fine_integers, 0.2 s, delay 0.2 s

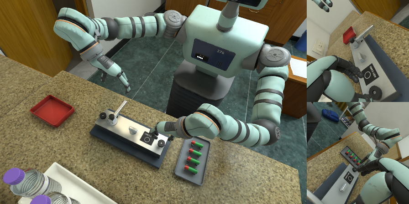R 580 -209 243, 0 0 -100, -10 99 0, 81, tips 13 -10 103, 20 89 104, 5 90 105. L 597 5 125, 0 0 -100, -29 96 0, 34, tips 13 -16 105, 20 -63 105, 5 -63 105. Base. Camera 852 72 646, -56 -27 -79, -52 85 8
57969,-20852,24312,-1627,31330,15,8060,1270,-1044,10327,1980,8897,10429,536,8960,10529,59708,471,12500,-4644,31069,9,3382,1280,-1620,10475,2007,-6261,10529,531,-6263,10518,0,0,0

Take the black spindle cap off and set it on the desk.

58566,-20859,22889,-1622,31333,20,6103,1277,262,10459,1975,7279,10585,534,7632,10530,59725,443,12489,-4643,31071,4,3402,1298,-1551,10455,2036,-6283,10539,529,-6282,10523,-14,-6,2
